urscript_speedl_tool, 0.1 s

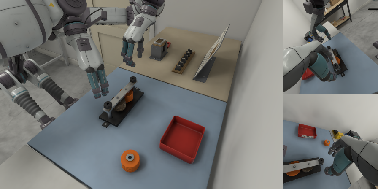R -147 351 427, -1 100 0, 40 0 -92, 54, tips 22 17 154, 34 91 155, 9 91 155. L -29 348 606, 0 100 1, 49 0 87, 54, tips 22 -17 153, 34 -91 155, 9 -91 154. Base. Camera 1373, 0 67 74, 100 0 0

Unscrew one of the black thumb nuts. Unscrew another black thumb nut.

speedl(in_tool([0.007, -0.007, 0.046, 0.00, -0.01, 0.05]), a=5) # right
rq_move(161) # right
set_thumb([0.000, 0.033, 0.000]) # right
set_index([0.000, 0.000, 0.000]) # right
set_middle([0.000, 0.000, 0.000]) # right
speedl(in_tool([-0.051, -0.043, 0.059, 0.00, -0.01, 0.77]), a=5) # left
rq_move(148) # left
set_thumb([-0.010, 0.076, 0.000]) # left
set_index([0.000, 0.000, 0.000]) # left
set_middle([0.000, 0.000, 0.000]) # left
set_base([0.000, 0.000, 0.00])
